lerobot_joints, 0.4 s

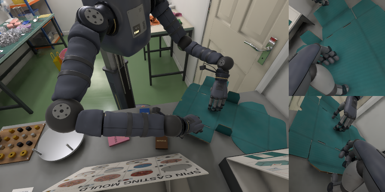R joints 47 60 -74 98 99 -35 -55, 487 -213 58, 13 10 -99, 33 93 14, 25, tips 17 19 106, 16 76 107, 6 43 74, -10 41 66, -21 39 59. L joints 33 15 -39 76 59 -70 -52, 529 34 17, 1 0 -100, -18 98 0, 64, tips 16 -6 124, 21 -84 125, 4 -85 125, -12 -87 122, -28 -88 109. Torso joints 761. Base. Camera 528 -570 634, -42 56 -71, 85 53 -9
{"right_j1.pos": 46.7, "right_j2.pos": 60.2, "right_j3.pos": -73.5, "right_j4.pos": 97.9, "right_j5.pos": 99.5, "right_j6.pos": -34.8, "right_j7.pos": -54.8, "right_grip.pos": 26, "right_thumb_x.pos": 16.5, "right_thumb_y.pos": 19.5, "right_thumb_z.pos": 105.8, "right_index_x.pos": 16.2, "right_index_y.pos": 76.0, "right_index_z.pos": 107.3, "right_middle_x.pos": 6.2, "right_middle_y.pos": 43.5, "right_middle_z.pos": 73.9, "right_ring_x.pos": -9.9, "right_ring_y.pos": 40.5, "right_ring_z.pos": 66.1, "right_little_x.pos": -21.3, "right_little_y.pos": 39.0, "right_little_z.pos": 59.3, "left_j1.pos": 32.9, "left_j2.pos": 14.8, "left_j3.pos": -38.9, "left_j4.pos": 76.2, "left_j5.pos": 58.9, "left_j6.pos": -70.2, "left_j7.pos": -51.6, "left_grip.pos": 66, "left_thumb_x.pos": 15.6, "left_thumb_y.pos": -6.2, "left_thumb_z.pos": 123.9, "left_index_x.pos": 21.3, "left_index_y.pos": -84.5, "left_index_z.pos": 124.9, "left_middle_x.pos": 3.9, "left_middle_y.pos": -85.4, "left_middle_z.pos": 124.6, "left_ring_x.pos": -12.2, "left_ring_y.pos": -87.1, "left_ring_z.pos": 121.6, "left_little_x.pos": -28.0, "left_little_y.pos": -88.3, "left_little_z.pos": 109.3, "t1.pos": 761.2, "forward.pos": 0.0, "left.pos": 0.0, "turn_left.pos": 0.0}

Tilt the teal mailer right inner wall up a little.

{"right_j1.pos": 48.7, "right_j2.pos": 58.1, "right_j3.pos": -74.6, "right_j4.pos": 99.7, "right_j5.pos": 94.4, "right_j6.pos": -34.9, "right_j7.pos": -47.7, "right_grip.pos": 26, "right_thumb_x.pos": 17.5, "right_thumb_y.pos": 19.5, "right_thumb_z.pos": 105.8, "right_index_x.pos": 16.0, "right_index_y.pos": 75.9, "right_index_z.pos": 107.2, "right_middle_x.pos": 6.2, "right_middle_y.pos": 43.5, "right_middle_z.pos": 73.8, "right_ring_x.pos": -9.5, "right_ring_y.pos": 40.5, "right_ring_z.pos": 66.7, "right_little_x.pos": -20.8, "right_little_y.pos": 38.9, "right_little_z.pos": 60.0, "left_j1.pos": 32.4, "left_j2.pos": 14.5, "left_j3.pos": -39.0, "left_j4.pos": 73.9, "left_j5.pos": 59.2, "left_j6.pos": -69.0, "left_j7.pos": -53.6, "left_grip.pos": 64, "left_thumb_x.pos": 14.8, "left_thumb_y.pos": -9.0, "left_thumb_z.pos": 124.5, "left_index_x.pos": 21.3, "left_index_y.pos": -84.8, "left_index_z.pos": 125.2, "left_middle_x.pos": 3.9, "left_middle_y.pos": -85.7, "left_middle_z.pos": 124.9, "left_ring_x.pos": -12.3, "left_ring_y.pos": -87.1, "left_ring_z.pos": 121.7, "left_little_x.pos": -27.9, "left_little_y.pos": -88.2, "left_little_z.pos": 109.3, "t1.pos": 760.2, "forward.pos": 0.2, "left.pos": 0.0, "turn_left.pos": 0.0}
